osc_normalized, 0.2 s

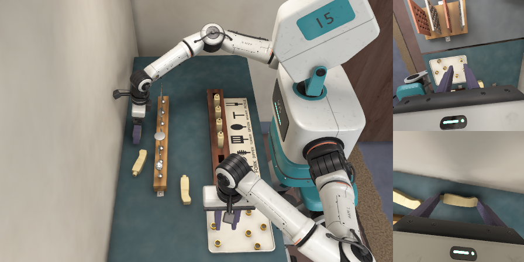R 644 -166 15, 17 0 -98, 2 -100 0, 112. L 341 340 179, 0 0 -100, 100 0 0, 32. Base. Camera 438 804 1106, -2 -66 -75, -100 3 0

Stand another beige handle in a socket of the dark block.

[-0.007, 0.000, 0.150, 0.000, 0.000, 0.014, -0.64, 0.000, 0.000, 0.000, 0.000, 0.000, 0.000, 0.49, 0.000, 0.000, 0.000]
